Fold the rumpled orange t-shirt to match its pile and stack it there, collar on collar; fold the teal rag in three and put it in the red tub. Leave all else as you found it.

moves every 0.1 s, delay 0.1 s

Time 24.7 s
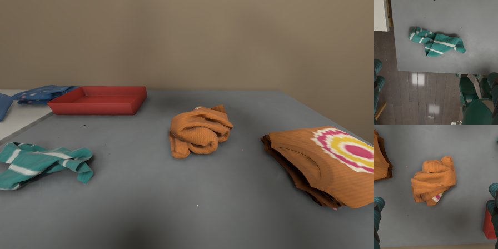C536 R506483309500600499400500499126t500425646i512574647m488574647e572450285 L412473303499600500600501500126t500575645i512426647m488426647e373443245 E500535

hold
hold
hold
R504500500501497501500t500503500i500497500m500497500 L511501504500497499500t500497500i500503500m500504500e504498506
R508500500503494503500t500512500i500489500m500489500e515498497 L523503508499493498500t500488500i500512500m500512500e509493512
R513500501505492505500i500488500m500488500e524499495 L537505512499490498500t500488500i500512500m500512500e515489518
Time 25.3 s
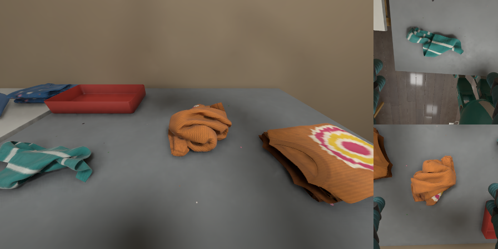C536 R507483309499600500400499496126t500427646i512572647m488572647e573450285 L414473303500600500600500503126t500573646i512428647m488429647e374443246 E500536

R517500501506489506500t500510499i500489499m500489499 L546505514499487498500t500490500i500511500m500511500e520492525
R519501501506488506500t500507499i500490499m500490499 L548507515498486497500t500493500i500511500m500511500e522498528
R518500501506488506500t500506500i500489500m500489500 L547509515498485496500t500494500i500511500m500511500
R518500501506488506500t500506500i500488500m500488500 L546510515499485496500t500494500i500511500m500511500
R519501501506488506500t500506500i500487500m500487500 L544510514499486497500t500494500i500511500m500511500
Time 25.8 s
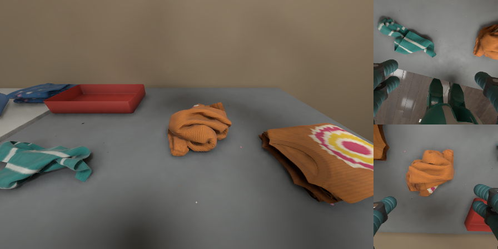C536 R515483310487599510404489475095t500442646i512553647m488553647e588452282 L439477311506600498596495528094t500558646i512447647m488447647e384440259 E500536

R519501501506487507500t500507500i500488500m500488500 L543511513499486497500t500493500i500511500m500511500
R519500501506487507500t500508500i500495500m500495500 L542513513499486496500t500492500i500511500m500511500
R520501501506488506500t500509500i500495500m500495500 L540514513499485496500t500491500i500512500m500512500
R520501502507488506500t500509500i500496500m500496500 L539514512499485497500t500491500i500511500m500511500
R519501502506488506500t500509500 L538514511499486497500t500491500i500505500m500505500
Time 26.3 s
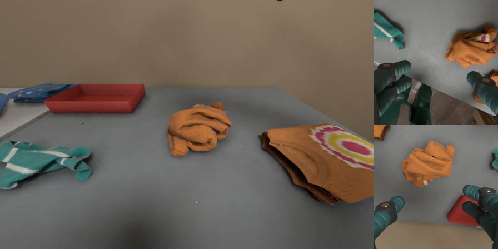C536 R526483311471594517414482451071t500453646i512541647m488541647e604458274 L462484318513599498584491554067t500547646i512463647m488463647e398442271 E500536

R520501502506488506500t500505500i500493500m500493500 L537515510499486496500t500492500i500504500m500504500
R520501502506488506500t500502500i500499500m500499500 L535516510499486496500t500489500
R520501502506488506500t500507499i500495499m500495499 L533517510499486497500t500493499i500508499m500508499
R521501502506488507500t500502500i500502500m500502500 L532517509499486497500t500497500i500501500m500501500
R521502502506488507500 L531517508499485496500t500494499i500504499m500504499
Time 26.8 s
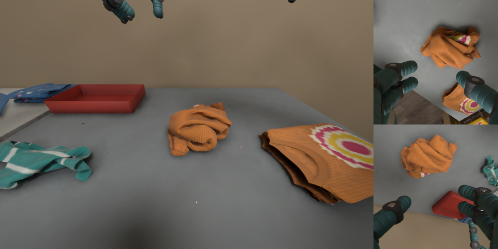C536 R536483312456588519430480431056t500462645i512535646m488535646e617464264 L482492324519598499566488574046t500534646i512471647m488471647e410446279 E500536

R521502502507487506500 L530517507499485496500t500498500i500498500m500497500
R521501502507487506500 L528518507499486497500i500498500
R521501503506487506500 L527519507499487497500
R521502503506487506500 L526521506499488497500
R521503503507487507500 L524523506499488497500
